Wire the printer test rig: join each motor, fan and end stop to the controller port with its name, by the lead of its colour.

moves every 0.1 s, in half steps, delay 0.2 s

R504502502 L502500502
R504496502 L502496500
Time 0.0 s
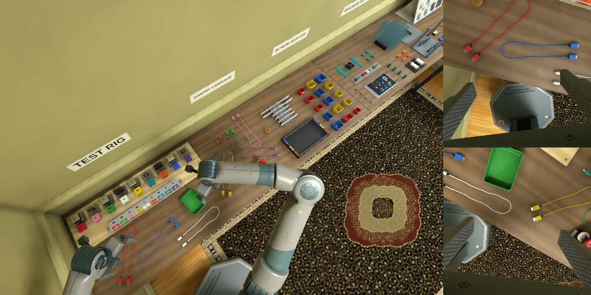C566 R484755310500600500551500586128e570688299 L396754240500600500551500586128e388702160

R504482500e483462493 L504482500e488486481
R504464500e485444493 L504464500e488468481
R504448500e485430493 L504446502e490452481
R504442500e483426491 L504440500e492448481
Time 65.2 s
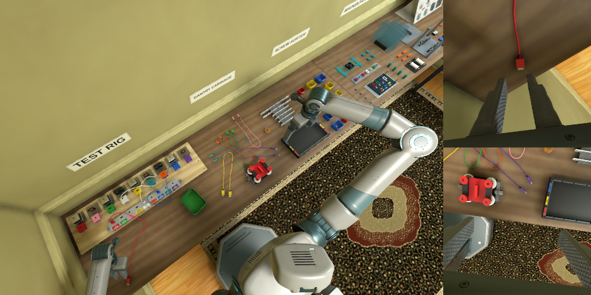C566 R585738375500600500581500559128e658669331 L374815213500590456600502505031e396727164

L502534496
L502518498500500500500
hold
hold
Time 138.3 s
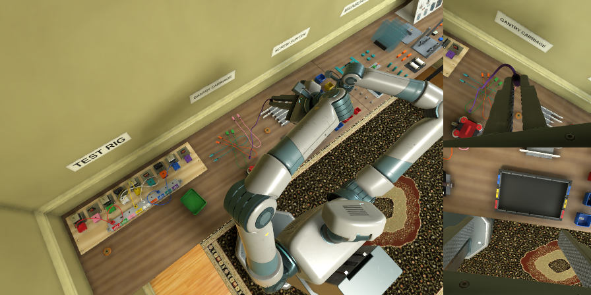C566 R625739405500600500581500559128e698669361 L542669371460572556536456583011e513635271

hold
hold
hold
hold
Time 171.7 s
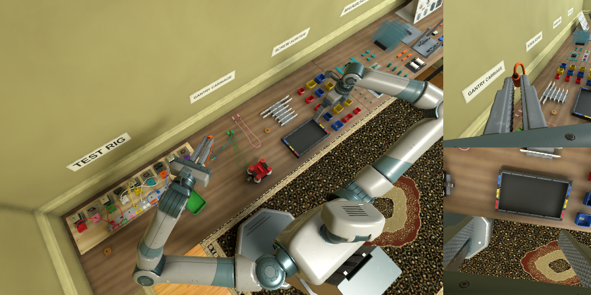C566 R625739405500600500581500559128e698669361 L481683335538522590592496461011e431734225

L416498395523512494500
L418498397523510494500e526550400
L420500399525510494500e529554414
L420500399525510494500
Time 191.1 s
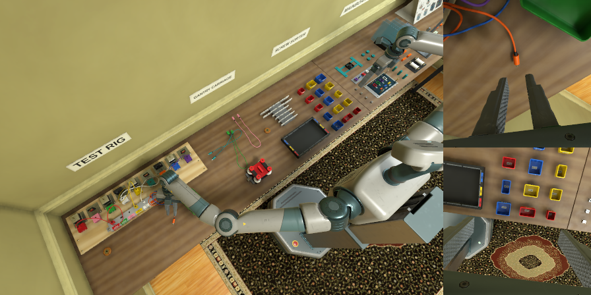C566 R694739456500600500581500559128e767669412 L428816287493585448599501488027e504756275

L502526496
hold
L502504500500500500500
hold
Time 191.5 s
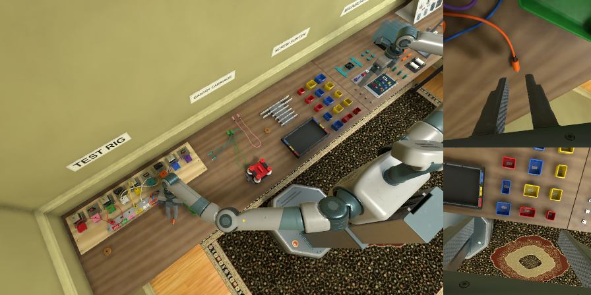C566 R694739456500600500581500559128e767669412 L428823285492583445599500486027e504759276

hold
L500508496
L500520494
L501534490500502500500
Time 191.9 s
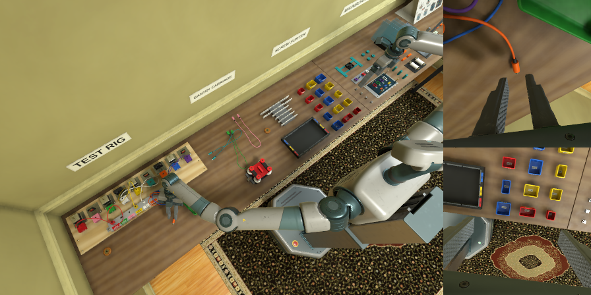C566 R694739456500600500581500559128e767669412 L428824285492583445599500486027e504759277

L501542488
L499542488
L501534490
L500524494
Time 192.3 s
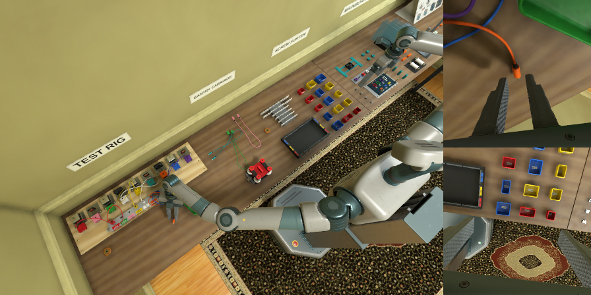C566 R694739456500600500581500559128e767669412 L427830283492583445599500485027e505762278

L502516496
hold
L502504500500500502474
hold
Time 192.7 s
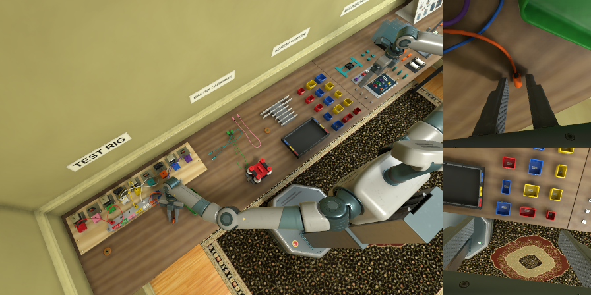C566 R694739456500600500581500559128e767669412 L427834282492583445599500485027e506763278

L502500498
hold
L502498498
L502488500
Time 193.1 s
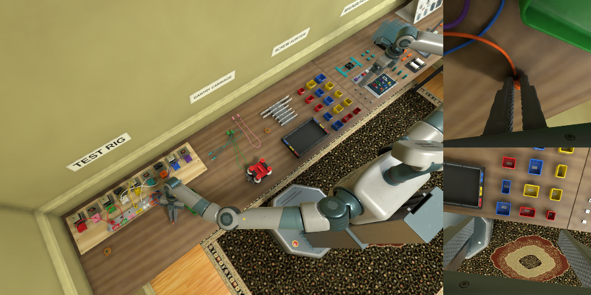C566 R694739456500600500581500559128e767669412 L427834282491583444599500485011e506763278

L502474500
L500450506506498502500
L497430514513496507500
L491410535529490516500
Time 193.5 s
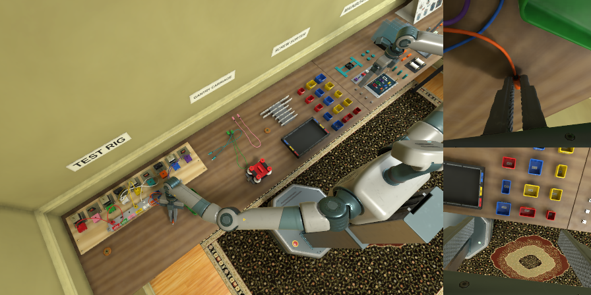C566 R694739456500600500581500559128e767669412 L427831283491583445599501485011e505762276

L485400557546484524500
L479396579564478531500e496456425
L474396594576474532500
L471412608584472533500
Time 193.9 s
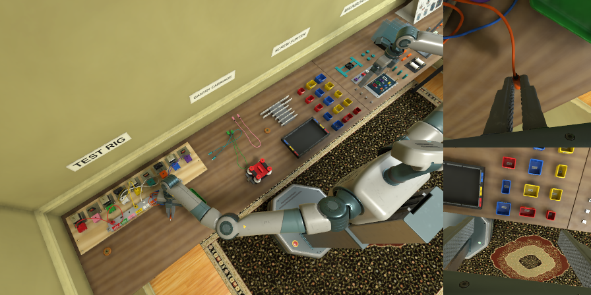C566 R694739456500600500581500559128e767669412 L425815290485591461599514493011e504755264

L466432618586470529500
L463460631588470525500
L458482641591472520500
L458502647593474516500
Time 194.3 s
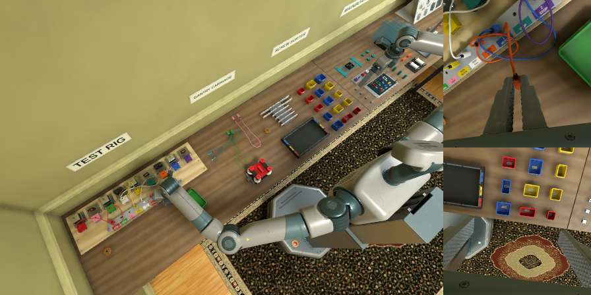C566 R694739456500600500581500559128e767669412 L420801307471596499594529518011e505753255

L458514645593476514500
L461526633587478511500
L466538618578482506500
L475552582558488505500
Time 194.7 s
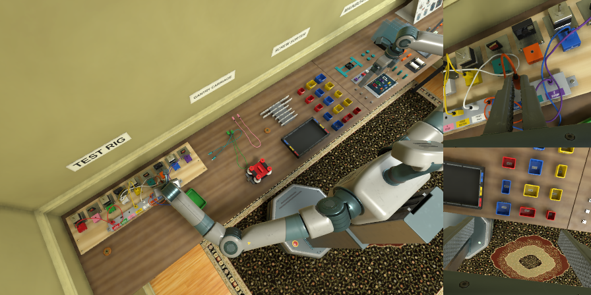C566 R694739456500600500581500559128e767669412 L412800335457577547585517550011e509765254

L486566551536492503500
L494576524518496501500
L499576508
L502562502
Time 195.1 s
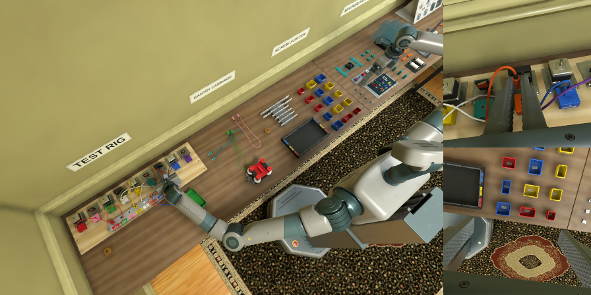C566 R694739456500600500581500559128e767669412 L407809349452557566581501559011e513777261

L502544498
L502526498
hold
hold
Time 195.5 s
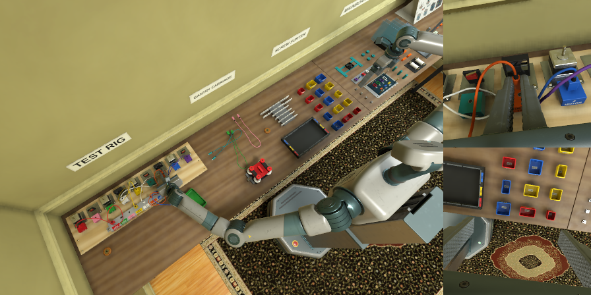C566 R694739456500600500581500559128e767669412 L407819350451556567581500559011e515781263

hold
hold
hold
L502500500
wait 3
L504502500500500502500
L504508498
L504516498
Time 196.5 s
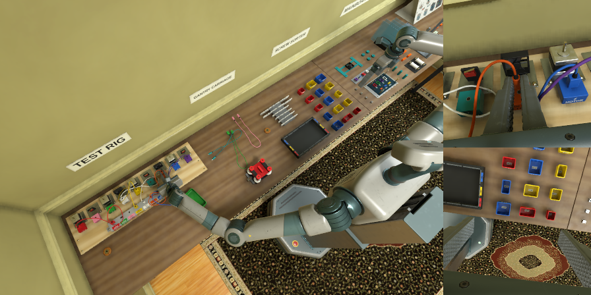C566 R694739456500600500581500559128e767669412 L407820350451556567581500559011e514781264

L504520498
L504524498
L504526496
L504530496
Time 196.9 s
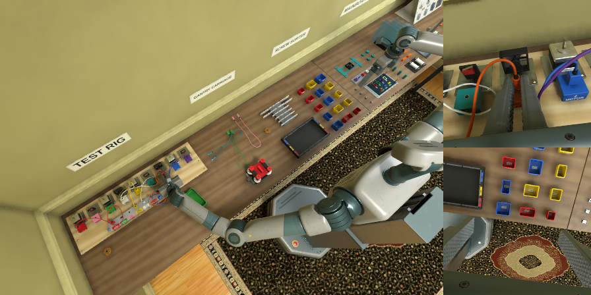C566 R694739456500600500581500559128e767669412 L407823350451556567581501559011e515782264

L504532494498500498500
L504528496
hold
hold
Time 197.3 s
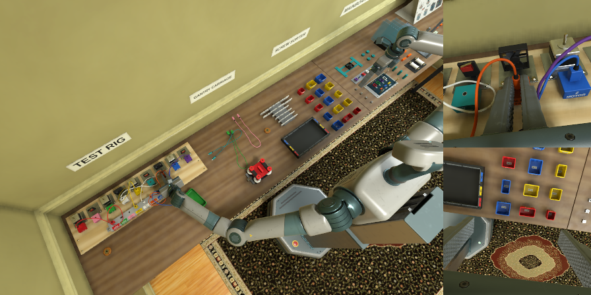C566 R695739456500600500581500559128e767669412 L407824350450554568581501559011e516784264

hold
hold
L504512498
L502502500
L502498500
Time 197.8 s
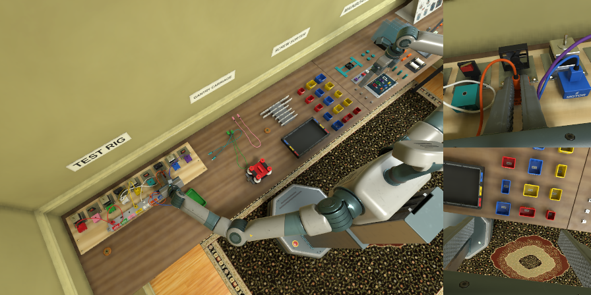C566 R695739456500600500581500559128e767669412 L407824350450554568581501559011e516784264

L502496500498500498513
hold
hold
hold
